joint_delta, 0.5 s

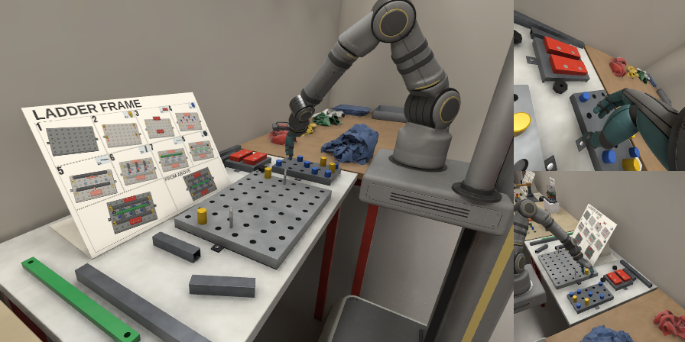R joints -50 34 -41 121 -35 27 108, 458 -9 74, 1 -1 -100, 49 -87 1, 35, tips 13 15 104, 20 63 105, 6 63 105. Torso joints 593. Base. Camera 89 883 388, 46 -81 -37, -86 -50 3

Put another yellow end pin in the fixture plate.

R592469417589518484521501t500500500i500500500m500500500 B500500500
